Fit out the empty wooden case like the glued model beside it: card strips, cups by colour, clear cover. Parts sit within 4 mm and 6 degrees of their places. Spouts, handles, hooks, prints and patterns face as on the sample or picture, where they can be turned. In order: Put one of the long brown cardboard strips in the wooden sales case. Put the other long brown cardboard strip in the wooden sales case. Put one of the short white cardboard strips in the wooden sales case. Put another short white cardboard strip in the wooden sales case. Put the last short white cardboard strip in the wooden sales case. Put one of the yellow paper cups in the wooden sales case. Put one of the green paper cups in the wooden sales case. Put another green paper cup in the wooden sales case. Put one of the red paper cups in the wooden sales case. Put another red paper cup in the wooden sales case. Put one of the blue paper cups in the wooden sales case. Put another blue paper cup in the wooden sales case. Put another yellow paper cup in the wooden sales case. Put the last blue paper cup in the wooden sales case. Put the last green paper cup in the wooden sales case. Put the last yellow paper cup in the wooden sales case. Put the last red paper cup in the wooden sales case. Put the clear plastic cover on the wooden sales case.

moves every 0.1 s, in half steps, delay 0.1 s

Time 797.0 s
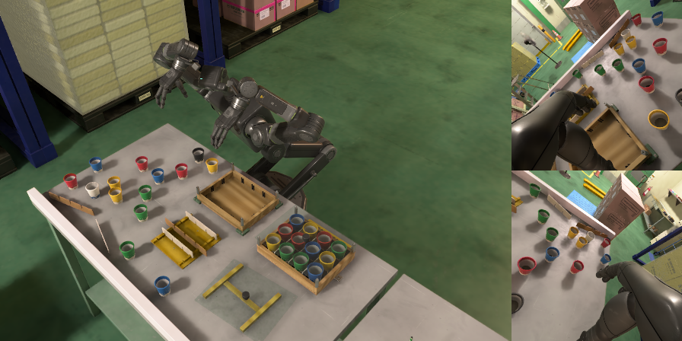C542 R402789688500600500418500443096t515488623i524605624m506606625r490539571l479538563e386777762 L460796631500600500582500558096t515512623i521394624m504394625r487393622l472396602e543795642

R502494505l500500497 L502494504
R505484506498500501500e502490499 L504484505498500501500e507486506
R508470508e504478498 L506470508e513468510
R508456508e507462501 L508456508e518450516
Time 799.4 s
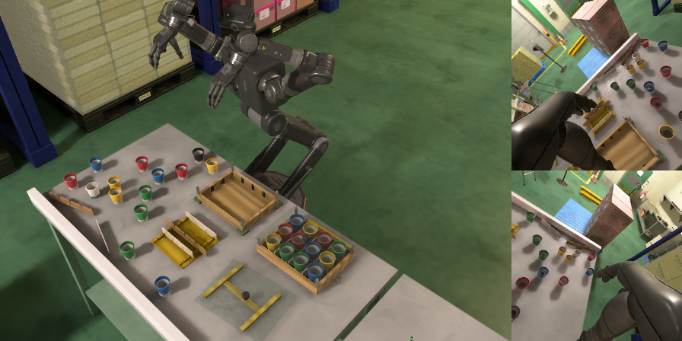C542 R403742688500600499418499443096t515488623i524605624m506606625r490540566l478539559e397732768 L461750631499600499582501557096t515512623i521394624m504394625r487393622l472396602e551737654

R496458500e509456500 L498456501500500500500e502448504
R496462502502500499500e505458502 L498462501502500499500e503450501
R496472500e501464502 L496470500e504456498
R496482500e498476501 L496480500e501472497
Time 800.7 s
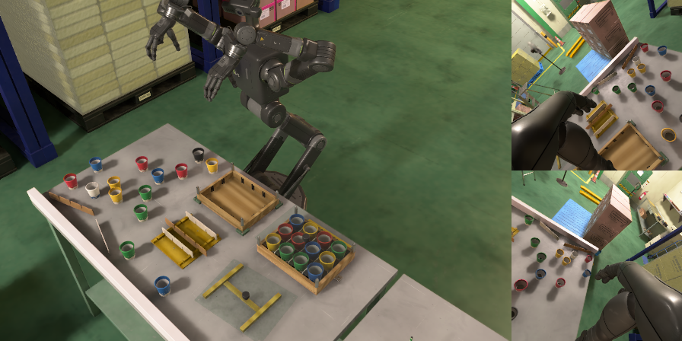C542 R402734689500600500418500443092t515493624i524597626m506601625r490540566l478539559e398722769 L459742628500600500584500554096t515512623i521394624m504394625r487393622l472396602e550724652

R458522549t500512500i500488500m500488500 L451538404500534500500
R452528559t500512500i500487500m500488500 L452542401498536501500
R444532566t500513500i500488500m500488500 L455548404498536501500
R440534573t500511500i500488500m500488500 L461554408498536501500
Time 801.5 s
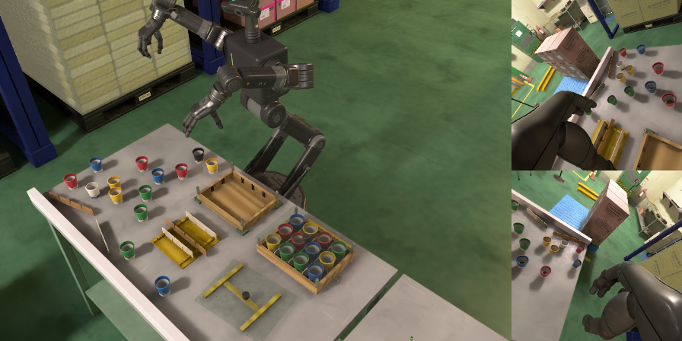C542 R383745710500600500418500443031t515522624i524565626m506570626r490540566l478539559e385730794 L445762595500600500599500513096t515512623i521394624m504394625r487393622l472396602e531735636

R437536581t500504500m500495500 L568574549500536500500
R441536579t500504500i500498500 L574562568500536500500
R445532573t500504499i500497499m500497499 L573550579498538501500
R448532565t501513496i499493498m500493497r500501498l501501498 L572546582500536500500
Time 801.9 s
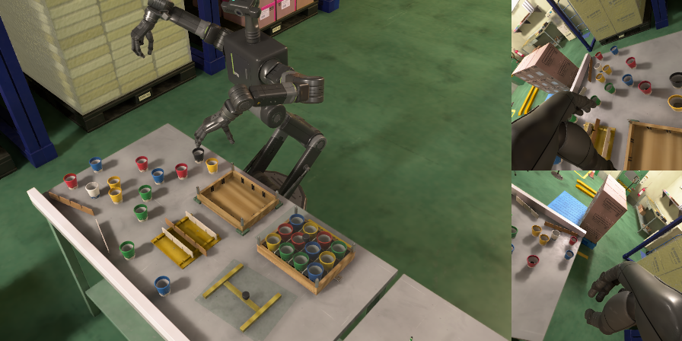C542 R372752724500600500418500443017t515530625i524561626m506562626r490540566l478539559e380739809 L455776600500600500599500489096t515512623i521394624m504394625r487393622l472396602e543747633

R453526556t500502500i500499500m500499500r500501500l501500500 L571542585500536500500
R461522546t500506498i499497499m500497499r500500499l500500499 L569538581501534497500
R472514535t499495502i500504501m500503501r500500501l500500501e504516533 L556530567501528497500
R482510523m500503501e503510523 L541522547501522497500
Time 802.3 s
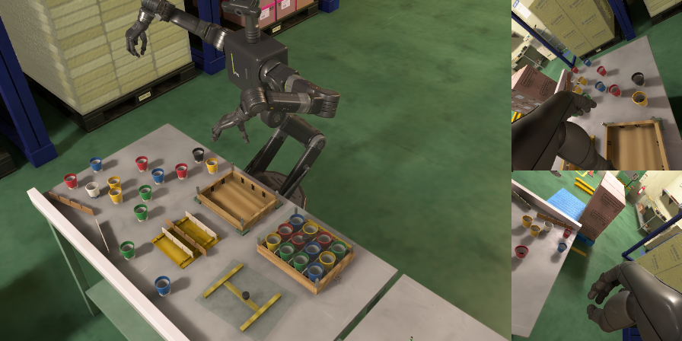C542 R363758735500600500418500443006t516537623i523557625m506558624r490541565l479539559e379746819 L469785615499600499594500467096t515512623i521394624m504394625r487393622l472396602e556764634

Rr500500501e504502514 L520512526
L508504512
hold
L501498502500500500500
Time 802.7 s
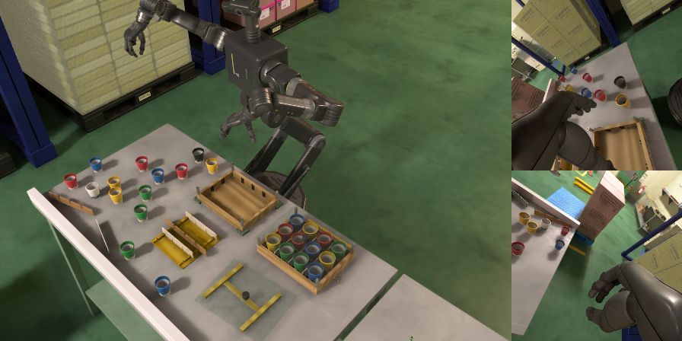C542 R361759738500600500418500443013t515533624i523561625m506561625r490540566l479539559e380748822 L474788622500600500591500458096t515512623i521394624m504394625r487393622l472396602e559772635

hold
hold
hold
L498496501
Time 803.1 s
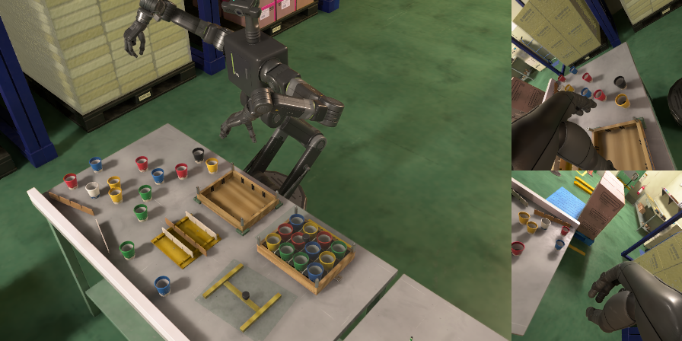C542 R361759738500600500418500443013t515533624i523561625m506561625r490540566l479539559e380747822 L474788622500600500591500458096t515512623i521394624m504394625r487393622l472396602e559772635

hold
R497498503
hold
hold
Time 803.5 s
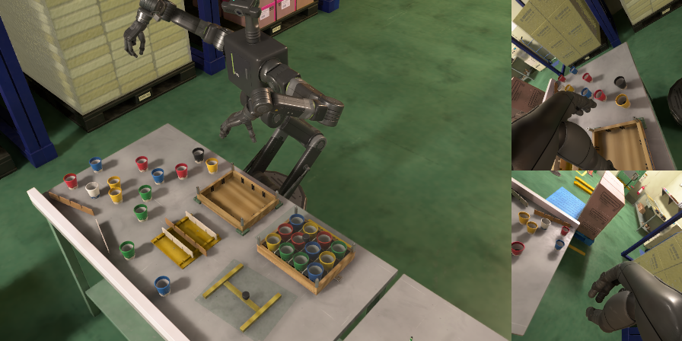C542 R361759738500600500418500443013t515533624i523561625m506561625r490540566l479539559e380747822 L474788621500600500591500458096t515512623i521394624m504394625r487393622l472396602e559772635

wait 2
R500500500499500498500
R501504497496500495500
R502508490489502490500
R503512481484504483500
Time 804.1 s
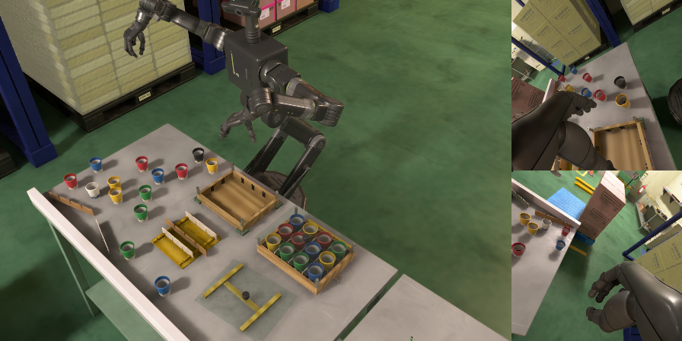C542 R361760737502600499418501443013t515533624i523561625m506561625r490540566l479539559e380748822 L474788621500600500591500458096t515512623i521394624m504394625r487393622l472396602e559772635

R505516472479506477500e498510505 L499498503
R507518466474508470500
R509518461468512464500
R509516457463514457500e494524507
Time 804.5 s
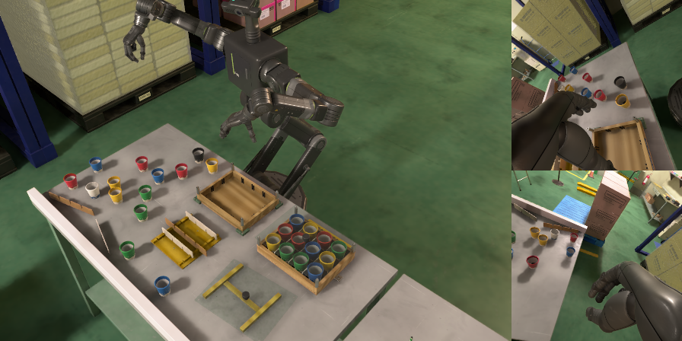C542 R363763731517597484416506446013t515533624i523561625m506561625r490540566l479539559e379750823 L474788621500600500591500458096t515512623i521394624m504394625r487393622l472396602e559772635

R507514451457518449500e494530511
R504510450454524442500e495532513
R500504450450528432500e495536513
R491496449447534425500e496538515
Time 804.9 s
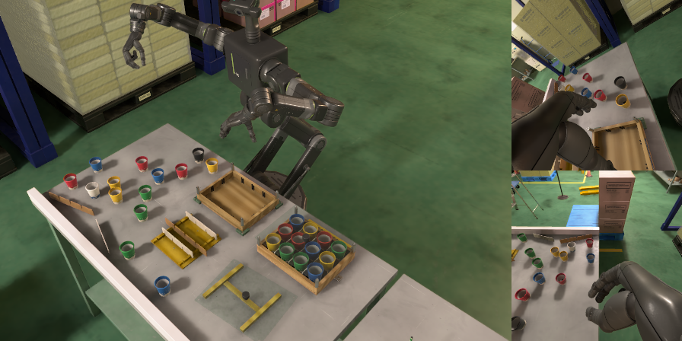C542 R365764721543579456414521453013t515533624i523561625m506561625r490540566l479539559e378755824 L474788622500600500591500458096t515512623i521394624m504394625r487393622l472396602e559772635

R476488456445538417500e497540519
R461482461444544409500e499538518
R439478472443548403500e499542518
R417480485443552396500e503544521
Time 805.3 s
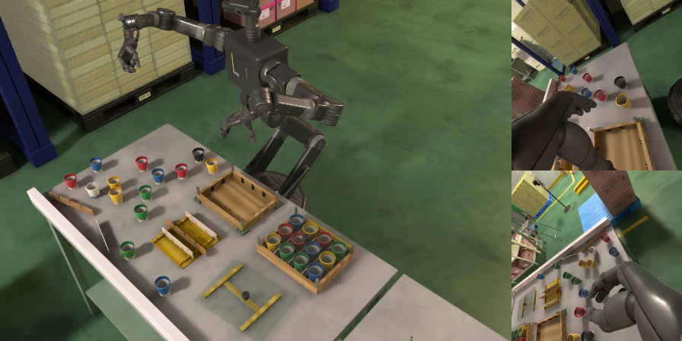C542 R361760711557528423423551462013t515533624i523561625m506561625r490540566l479539559e377762827 L474788622500600500591500458096t515512623i521394624m504394625r487393622l472396602e559771635

R392480502440558391500e504540524
R366496525438562385500e507540525
R344512548435566380500
R326534576433570379500
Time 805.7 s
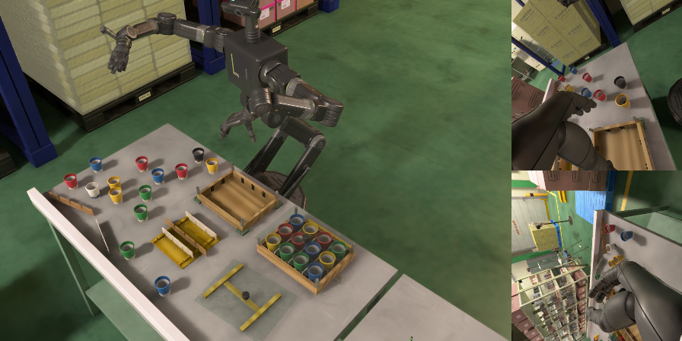C542 R339756711521464409457580458013t515533624i523561625m506561625r490540566l479539559e378770831 L474788622500600500591500458096t515512623i521394624m504394625r487393622l472396602e559772635

R317560606431574380500
R317590634428580383500
R326618665426586388500
R343638693422590395500
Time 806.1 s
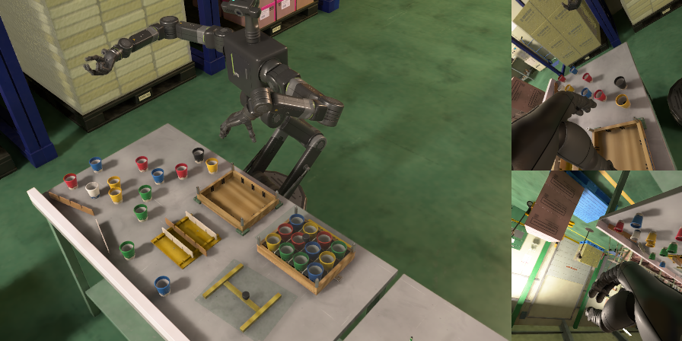C542 R302767733442442442493574433013t515533624i523561625m506561625r490540566l479539559e380777836 L474788622500600500591500458096t515512623i521394624m504394625r487393622l472396602e559772635

R356628722416596406500
R369582731414596425500
R387528723417590443500
R413498703421580454500
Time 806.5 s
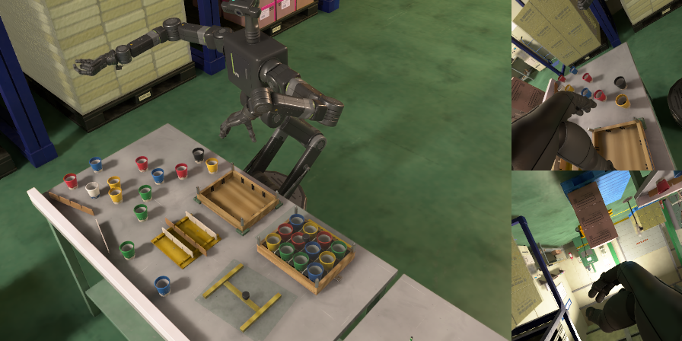C542 R274789776404477515477537410013t515533624i523561625m506561625r490540566l479539559e383782841 L474788622500600500591500458096t515512623i521394624m504394625r487393622l472396602e559772635

R437496688420574459500
R462508670421570461500
R481518653422564463500
R498528632423558464500
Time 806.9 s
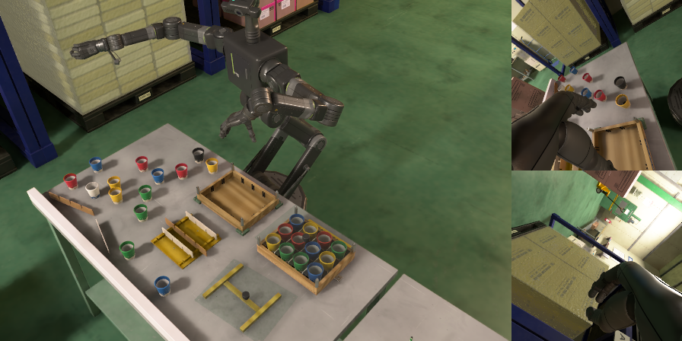C542 R264793813422522559440503420013t515533624i523561625m506561625r490540566l479539559e383781841 L474788622500600500591500458096t515512623i521394624m504394625r487393622l472396602e559772635

R508534612424554466500
R518538589426548467500
R523536566429542468500
R526534550434536470500
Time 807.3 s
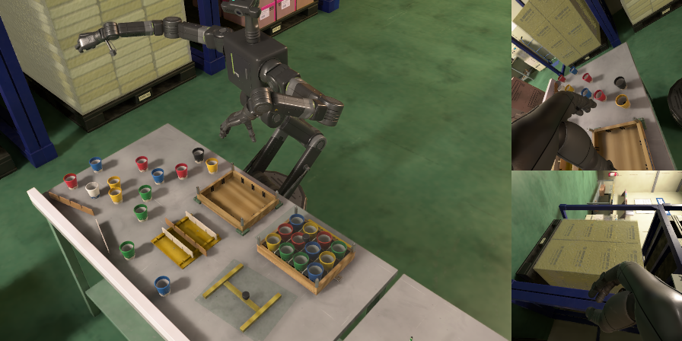C542 R267802833453566558416486448013t515533624i523561625m506561625r490540566l479539559e383779841 L474788622500600500591500458096t515512623i521394624m504394625r487393622l472396602e559772635

R529530535438532473500
R530526524441528476500
R528520514446522478500
R525514506450518481500
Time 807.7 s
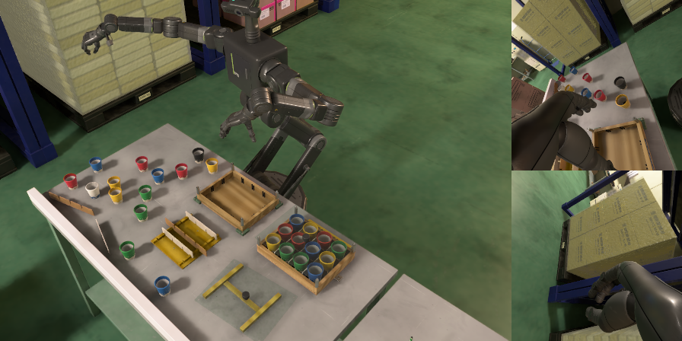C542 R273809838476591533405485472013t515533624i523561625m506561625r490540566l479539559e383779840 L474788622500600500591500458096t515512623i521394624m504394625r487393622l472396602e559772635

R521510502458516484500
R517506499463514486500
R514502496471510489500
R511500495477506493500
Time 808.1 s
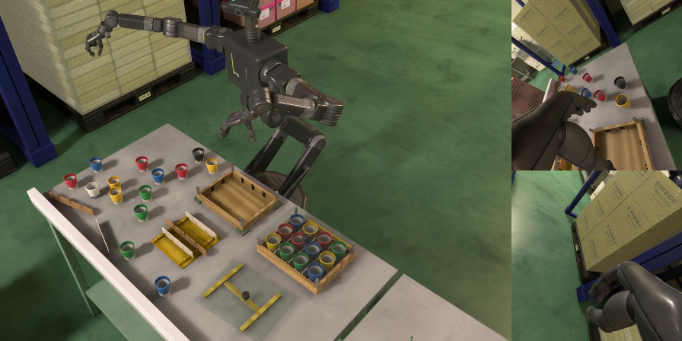C542 R277811838488599508402489485013t515533624i523561625m506561625r490540566l479539559e383779840 L474788622500600499591500458096t515512623i521394624m504394625r487393622l472396602e559772635

R509498496485504496500
R506500499492502497500
hold
R500498500499500498500
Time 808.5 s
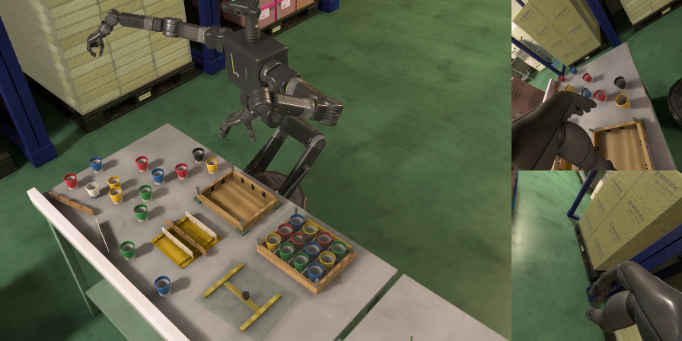C542 R278811837491600499401491488013t515533624i523561625m506561625r490540566l479539559e383779840 L474788622500600499591500458096t515512623i521394624m504394625r487393622l472396602e559772635

hold
hold
hold
R502498499 B501500503
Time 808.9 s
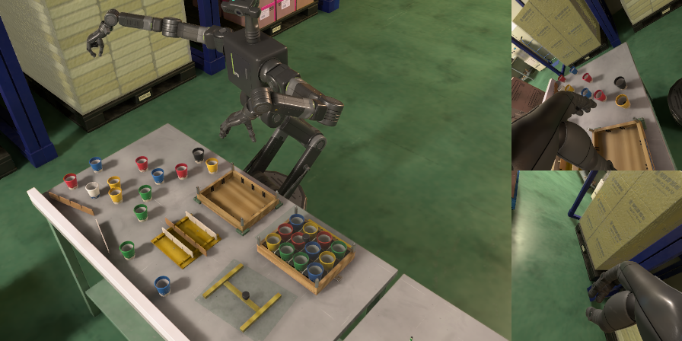C542 R278811837492600499401491488013t515533624i523561625m506561625r490540566l479539559e382779839 L474788622500600499591500458096t515512623i521394624m504394625r487393622l472396602e559772635

B502501511
B504502522
B505503532
B507504542
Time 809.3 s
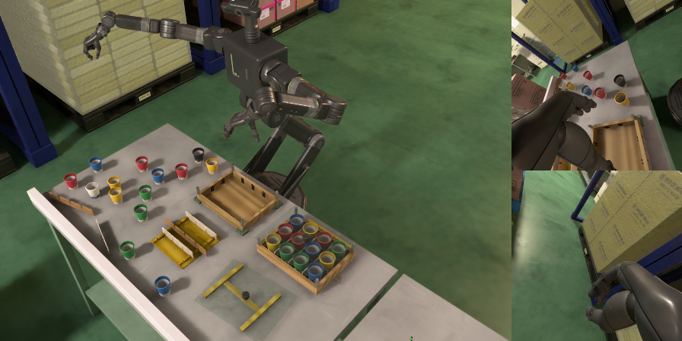C542 R275811828491600498402491485013t515533624i523561625m506561625r490540566l479539559e380779836 L479788621500600499592499461096t515512623i521394624m504394625r487393622l472396602e562772636

B509505551
B511506560
B512507567
B513508573
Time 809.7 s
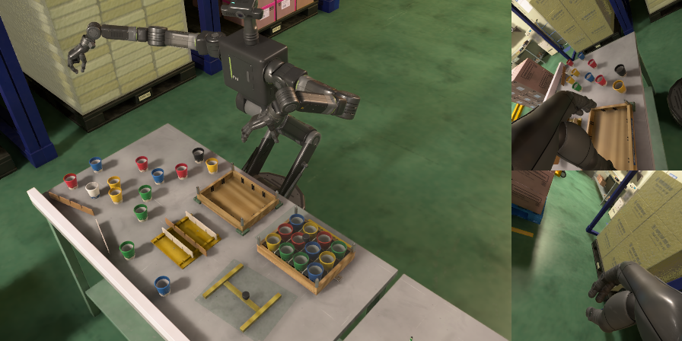C542 R264811790492600497405491470013t515533624i523561625m506561625r490540566l479539559e368779816 L497788617500600499597499476096t515512623i521394624m504394625r487393622l472396602e576772644

B514508578
B514508582
B514509585
B515509586
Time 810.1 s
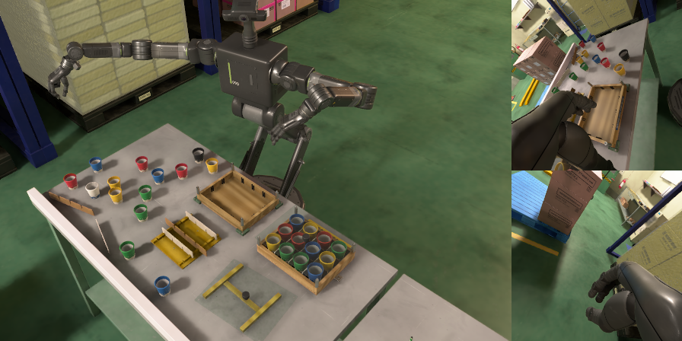C542 R259811733493600496414492449013t515533624i523561625m506561625r490540566l479539559e355779783 L525788616500600500600500498096t515512623i521394624m504394625r487393622l472396602e595772659

B515509586
B515508584
B514508581
B513508577
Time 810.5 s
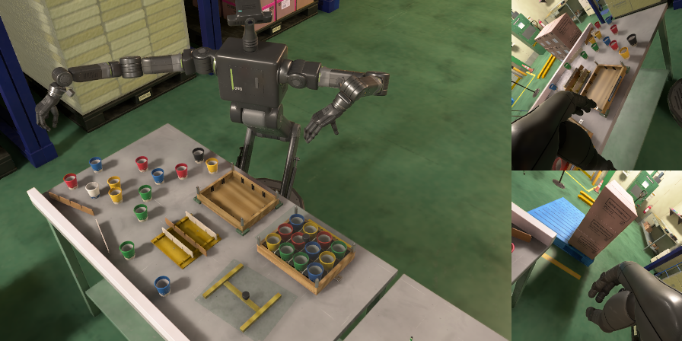C542 R268811672494600494429492430013t515533624i523561625m506561625r490540566l479539559e349779743 L555788622500600500598500522096t515512623i521394624m504394625r487393622l472396602e612772681

B512508571
B511506564
B510505557
B509505548
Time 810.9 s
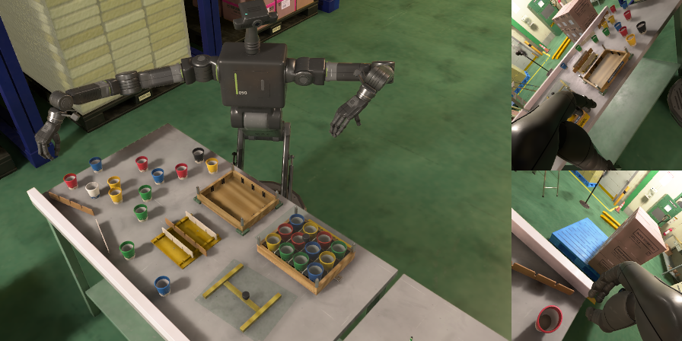C542 R287811625495600493444492418013t515533624i523561625m506561625r490540566l479539559e352779709 L578788632500600500591500541096t515512623i521394624m504394625r487393622l472396602e622772703

B507504539
B505503528
B503501518
hold
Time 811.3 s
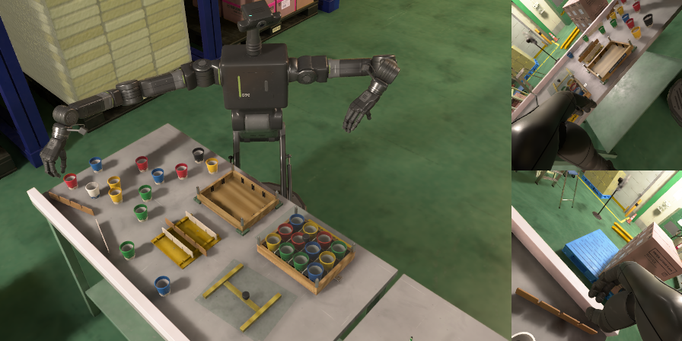C542 R300811602496600493453492412013t515533624i523561625m506561625r490540566l479539559e357779690 L588788639500600500587500550096t515512623i521394624m504394625r487393622l472396602e626772716

hold
hold
hold
hold
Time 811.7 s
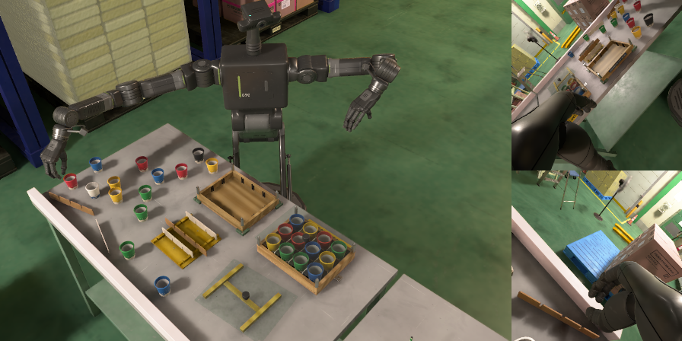C542 R300811601496600492453491412013t515533624i523561625m506561625r490540566l479539559e357779688 L589788640501600500586500551096t515512623i521394624m504394625r487393622l472396602e626772717

hold
R502520499
R501544497
R498576496
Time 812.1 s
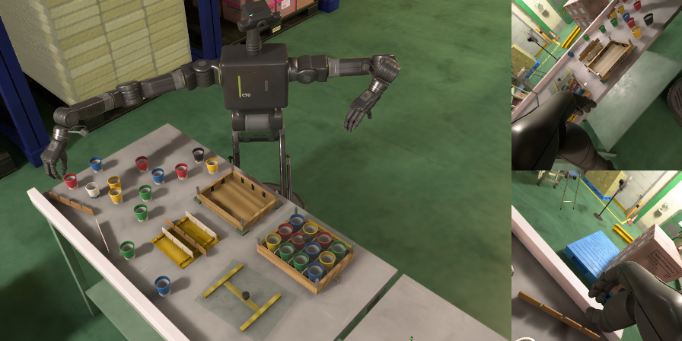C542 R301813601496600493453491412013t515533624i523561625m506561625r490540566l479539559e357779688 L589788640501600500586500551096t515512623i521394624m504394625r487393622l472396602e626772717

R499592494
R499604494
R502602495
R501584497
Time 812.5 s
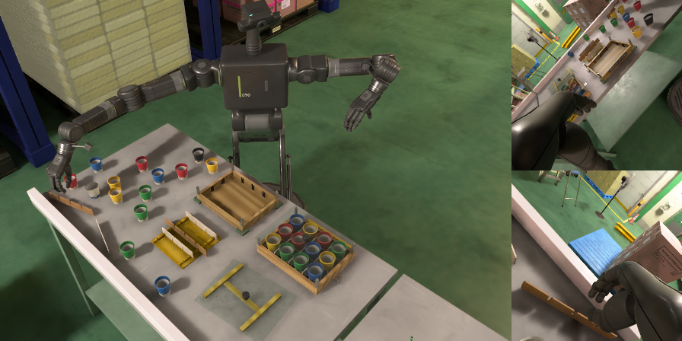C542 R300831600496600493453492412013t515533624i523561625m506561625r490540566l479539559e358785688 L589788640501600500586500551096t515512623i521394624m504394625r487393622l472396602e626772717

R501566497
R499548498
R500538500t500504500i500497500m500497500
R502528499t500506500i500495500m500495500
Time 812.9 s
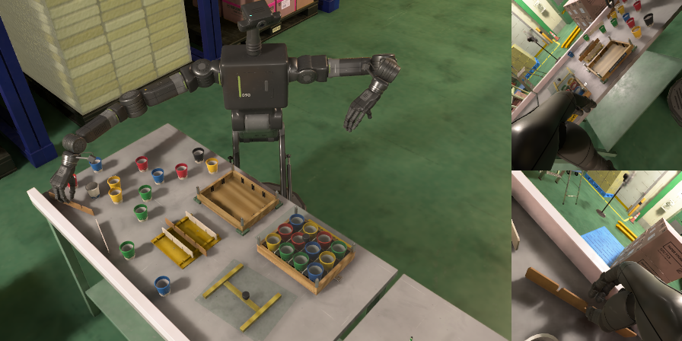C542 R300843599496600492453492412013t515533625i523561625m506561625r490540566l479539559e360790686 L589788640501600500586500551096t515512623i521394624m504394625r487393622l472396602e626772717

R501520502t500506500i500495500m500495500
R502510499t500505500i500495500m500495500
Rt500505500i500495500m500495500
Rt500502499i500498499m500499499
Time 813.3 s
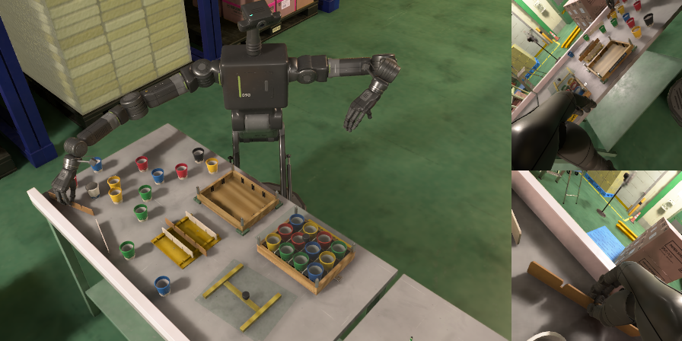C542 R300847599496600492453491412001t515539625i523555626m506555626r490540566l479539559e361792685 L589788640501600500586500551096t515512623i521394624m504394625r487393622l472396602e626772717

Rt501507497i500498498m500498498r500500499l500500499
Rt501511496i499497498m500497498r500500497l500500497
R500494500t501509497l501500497
R501474502r500500497
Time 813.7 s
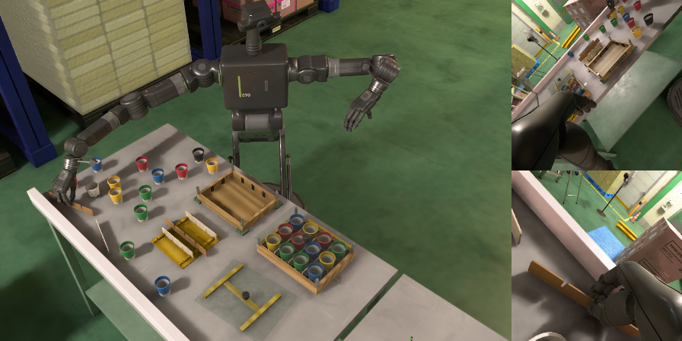C542 R300847599496600492453491412000t515541624i524555625m506555625r490540564l479539557e361792684 L589788640501600500586500551096t515512623i521394624m504394625r487393622l472396602e626772717

R501452502r500500497l501501498
R501438502l500500498
R501442502r500500497l500500498
R502462499l500500498
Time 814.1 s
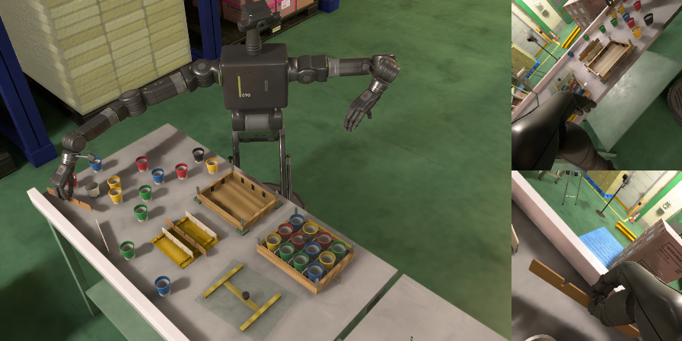C542 R300839599496600492453491412000t515541624i523555625m506555625r490540561l479540555e359790686 L589788640501600500586500551096t515512623i521394624m504394625r487393622l472396602e626772717

R500482500r500500497l500501498
hold
hold
Rm499496498r499501499l500501499
hold
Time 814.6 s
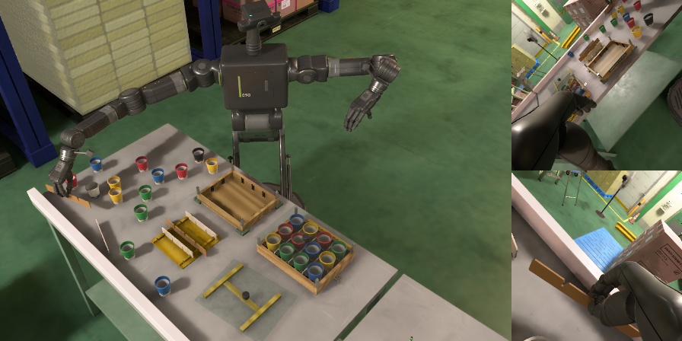C542 R300836599496600493453491412000t515541624i524555625m506555625r491540558l479540552e359788687 L589788640501600500586499551096t515512623i521394624m504394625r487393622l472396602e626772717

R503496501
Rm500496498r500501499l500501499
hold
R502498499
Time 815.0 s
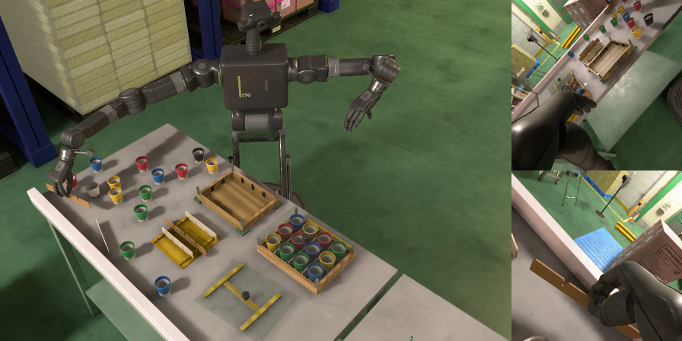C542 R300836599496600492453491412000t515541624i523555625m506555625r490541557l478542552e359788687 L589788640501600500586500551096t515512623i521394624m504394625r487393622l472396602e626772717

Rr500502499
hold
R504496500
R519484503498496501500
R539472504498494501500e477480547
R572464509500490500500e471474568
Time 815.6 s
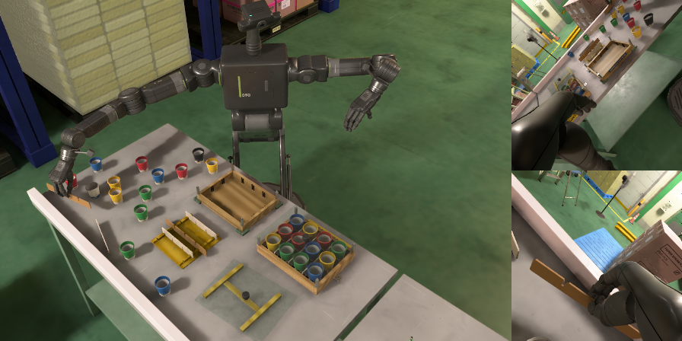C542 R301835599496600492454491412000t515541624i523555625m506555625r490543556l478542551e358788688 L589788640501600500586499551096t515512623i521394624m504394625r487393622l472396602e626772717

R602468512502486499500
R620472514502484499500
R625476514500484500500
R625480514499484498500
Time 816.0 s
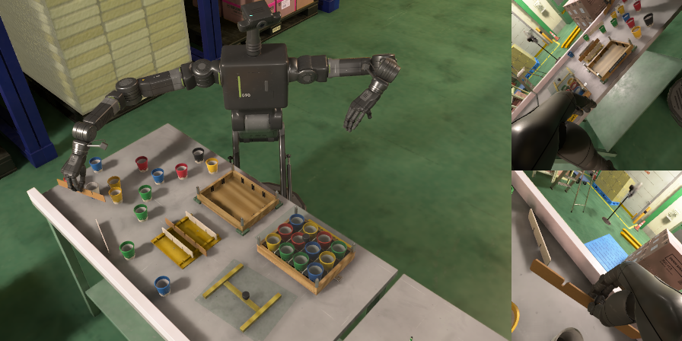C542 R315830601496600492460491409000t515541624i523555625m506555625r490543556l478542551e353783701 L589788640501600500586500551096t515512623i521394624m504394625r487393622l472396602e626772717

R625484514501482497500
R626486512501482497500
R624486513502484499500
R624486513502484499500
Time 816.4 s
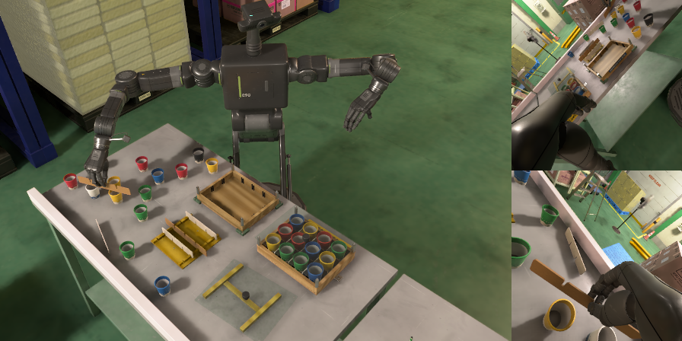C542 R341826604497600492471491405000t515541624i523555625m506555625r490543556l478542551e351780709 L589788640501600500586500551096t515512623i521394624m504394625r487393622l472396602e626772717

R624488513502484499500
R626488512501482497500
R624490513501484497500
R626490512500484500500
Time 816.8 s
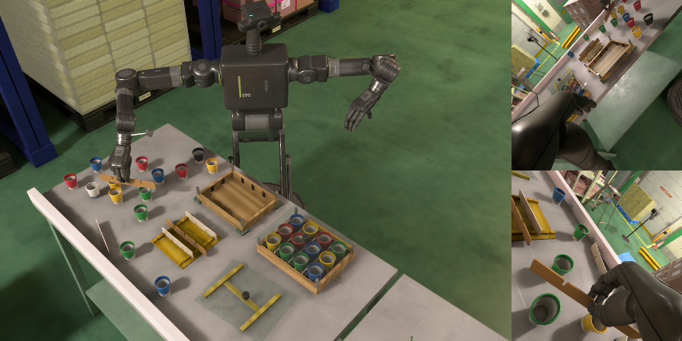C542 R364824606498600492481492402000t515541624i523555625m506555625r490543556l478542551e351779710 L589788640501600500586500551096t515512623i521394624m504394625r487393622l472396602e626772717

R624490513500484500500
R624490513502484499500
R622492513502484499500e508512459
R624492513502484499500
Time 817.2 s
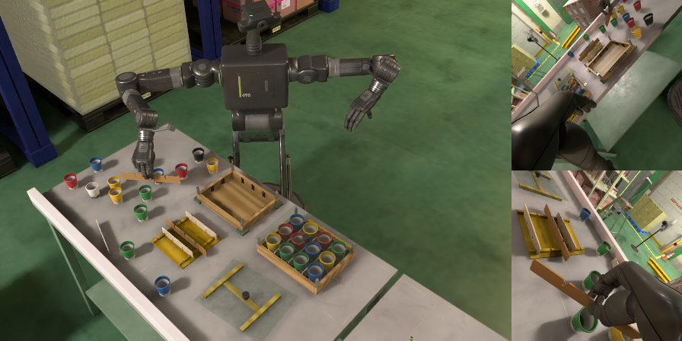C542 R387822609499600492491492401000t515541624i523555625m506555625r490543556l478542551e352782706 L589788640501600500586500551096t515512623i521394624m504394625r487393622l472396602e626772717

R624490513500482500500
R624492513502482499500
R624492513500484500500
R624494513502484499500
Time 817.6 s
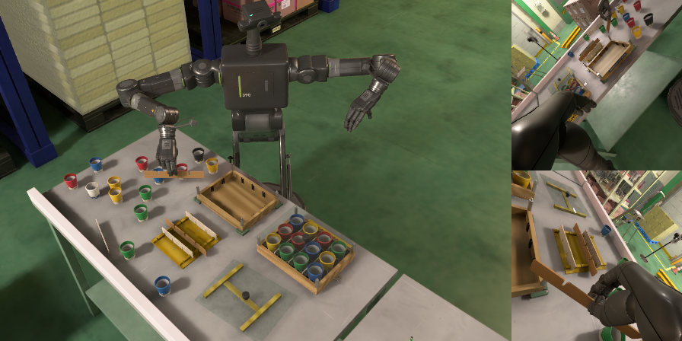C542 R410821611500600492502492400000t515541624i523555625m506555625r490543556l478542551e355785696 L589788640501600500586500551096t515512623i521394624m504394625r487393622l472396602e626772717

R618494513502484499500e539520421
R597498511502486499500e536514434
R569500508499490498500
R537502505
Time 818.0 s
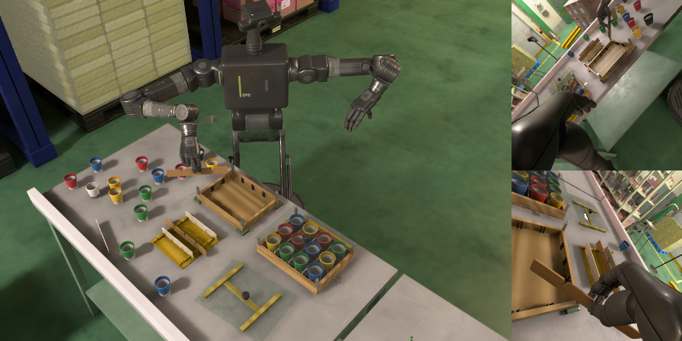C542 R432820613501600493512493401000t515541624i523555625m506555625r490543556l478542551e362789681 L589788640501600500586500551096t515512623i521394624m504394625r487393622l472396602e626772717

hold
hold
hold
hold
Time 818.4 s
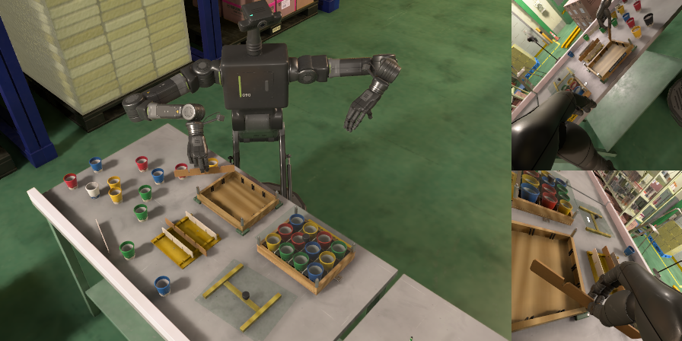C542 R437820614501600493514493401000t515541624i523555625m506555625r490543556l478542551e364790678 L589788640500600500586500551096t515512623i521394624m504394625r487393622l472396602e626772717

hold
hold
R496500500
hold
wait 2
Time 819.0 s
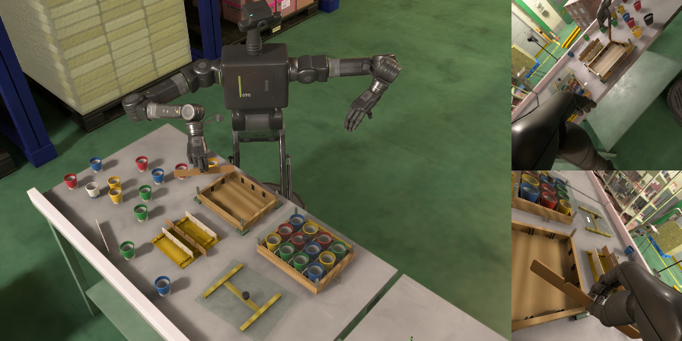C542 R437821614501600493514493401000t515541624i523555625m506555625r490543556l478542551e364790678 L589788640500600500586500551096t515512623i521394624m504394625r487393622l472396602e626772717

hold
B501503497
B503509492
B505517485
R505498498501500502500 B507524479
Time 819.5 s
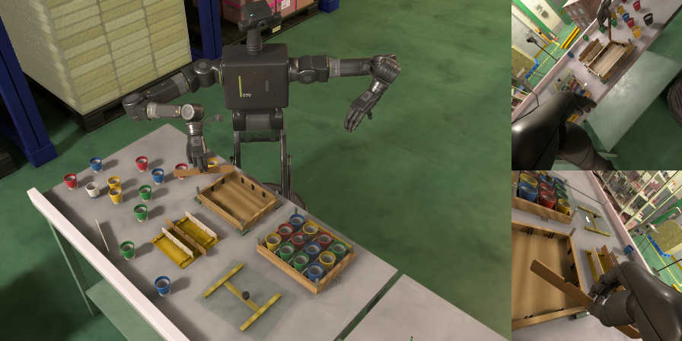C542 R436821614502600493512492401000t515541624i523555625m506555625r490543556l478542551e365790679 L589788638501600500587499549096t515512623i521394624m504394625r487393622l472396602e627772715

R507498497 B509530472
B511537467
B514542461
B516547457
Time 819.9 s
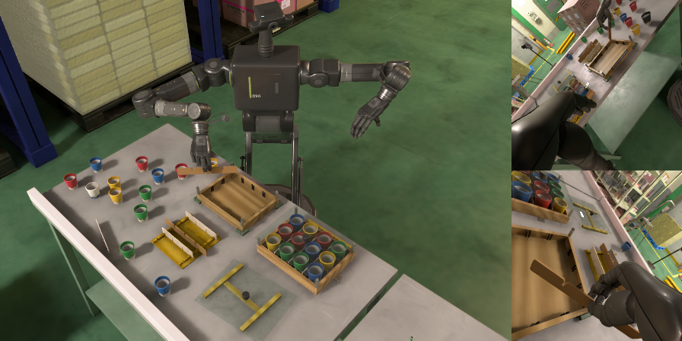C542 R441821615500600493504493400000t515541624i523555625m506555625r490543556l478542551e373790684 L595788626501600500591500542096t515512623i521394624m504394625r487393622l472396602e638772702

R499500498 B518552452
B518556449
B520561445
B521564441
